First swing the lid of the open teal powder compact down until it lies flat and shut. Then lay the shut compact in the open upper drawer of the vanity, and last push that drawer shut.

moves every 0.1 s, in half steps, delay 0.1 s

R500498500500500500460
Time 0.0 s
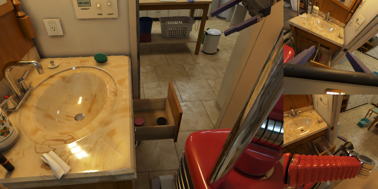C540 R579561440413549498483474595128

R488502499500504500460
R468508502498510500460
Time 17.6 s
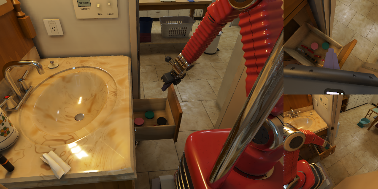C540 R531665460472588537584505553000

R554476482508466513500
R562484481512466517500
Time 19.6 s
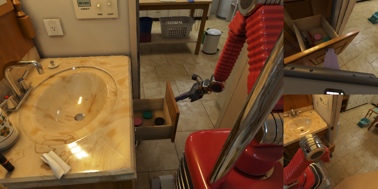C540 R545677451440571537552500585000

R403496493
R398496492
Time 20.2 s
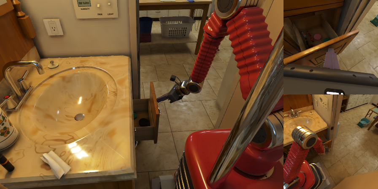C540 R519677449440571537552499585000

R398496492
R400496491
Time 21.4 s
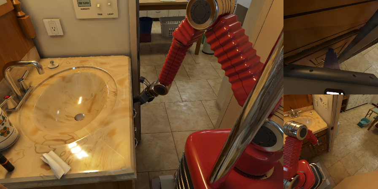C540 R481677446440571537552500585000

hold
hold
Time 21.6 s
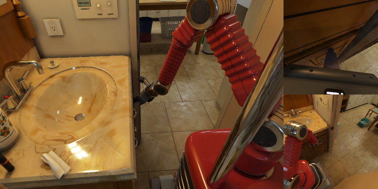C540 R481677446441572537553500585000

R510494501500498504540
R536488500500498504540
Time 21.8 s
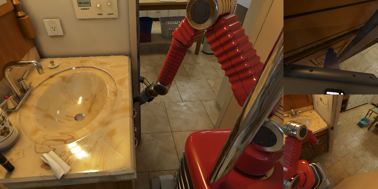C540 R481677446440571537552500585000

R570482496500498502540
R586476492500498500540
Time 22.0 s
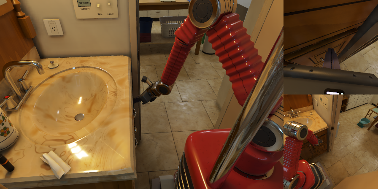C540 R487676446439571537552500585009

R591470489500500500540
R591468487500500500540
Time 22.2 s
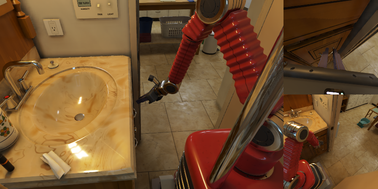C540 R496673445439571537552500586027

R583470488500500500540
R573474489500500500540
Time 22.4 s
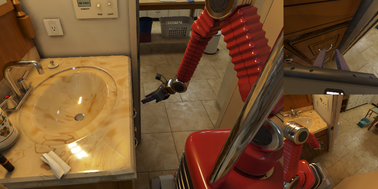C540 R503671444439570537552500586041

R553480492500500500540
R538486494500500498540
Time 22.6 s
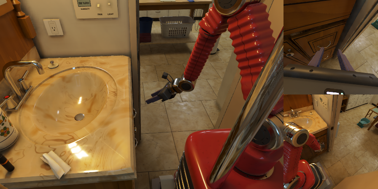C540 R510668443439570537552500586059

R520492498500500498537
hold
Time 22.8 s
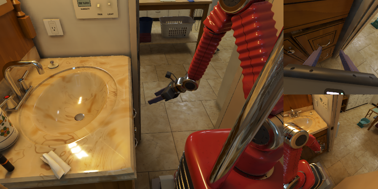C540 R513667442439571537551500586077

hold
hold
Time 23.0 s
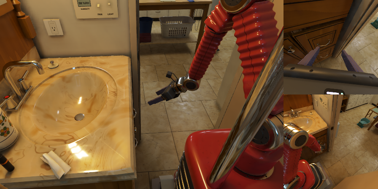C540 R514667442439571537551500586095

hold
hold
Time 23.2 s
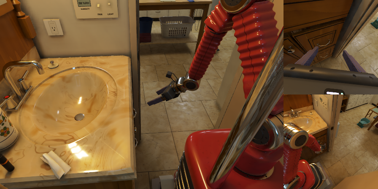C540 R513667442440571537552500586100

hold
hold
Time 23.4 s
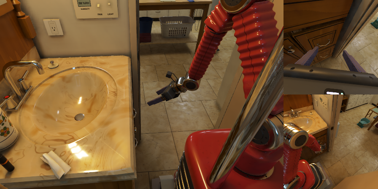C540 R513667442440571537552500586100

hold
hold
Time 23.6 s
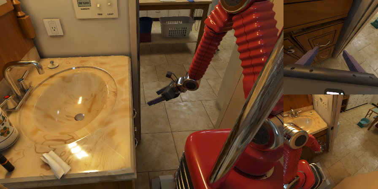C540 R513667442440571537552500586100

hold
hold
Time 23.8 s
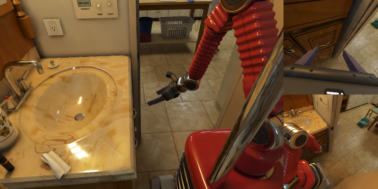C540 R513667442440571537552500586100

done
